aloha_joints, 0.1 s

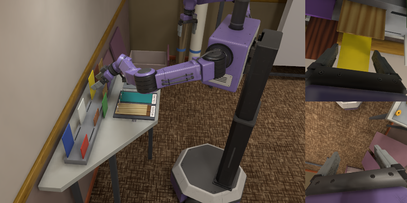R joints 156 73 35 129 75 105 -128, 383 -291 257, 0 0 -100, 62 79 0, 94. L joints 80 46 82 91 -129 -75 110, 681 287 124, 71 30 -63, -39 92 0, 93. Torso joints 775. Base. Camera -114 1199 935, 34 -70 -63, -89 -45 2
[1.401, 0.806, 1.423, 1.582, -2.256, -1.317, 1.918, 0.99, 2.715, 1.274, 0.606, 2.253, 1.302, 1.839, -2.235, 1.00, 0.775, 0.000, 0.000, 0.000]

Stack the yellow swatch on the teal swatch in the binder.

[1.392, 0.782, 1.414, 1.523, -2.273, -1.268, 1.898, 0.99, 2.715, 1.275, 0.606, 2.253, 1.301, 1.839, -2.235, 1.00, 0.775, 0.000, 0.000, 0.000]
